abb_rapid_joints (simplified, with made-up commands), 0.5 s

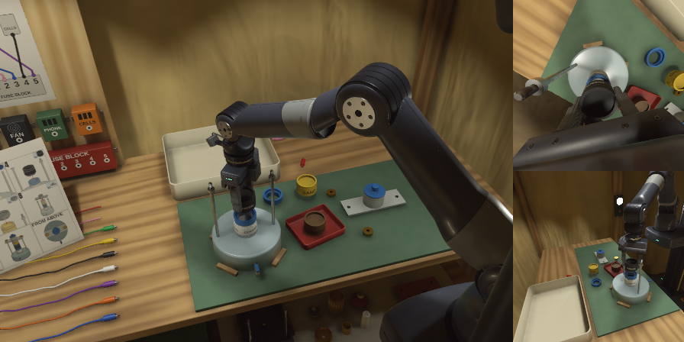R joints -38 56 56 0 68 -14, 524 363 986, 0 0 -100, 79 -61 0, 57. Torso joints 582. Base. Camera -299 498 1761, 75 -16 -64, -24 -97 -5
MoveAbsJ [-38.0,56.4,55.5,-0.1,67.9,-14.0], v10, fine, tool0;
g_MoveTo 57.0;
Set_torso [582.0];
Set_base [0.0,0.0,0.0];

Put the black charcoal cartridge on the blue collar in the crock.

MoveAbsJ [-38.0,57.9,55.8,-0.1,66.1,-14.1], v40, fine, tool0;
g_MoveTo 48.5;
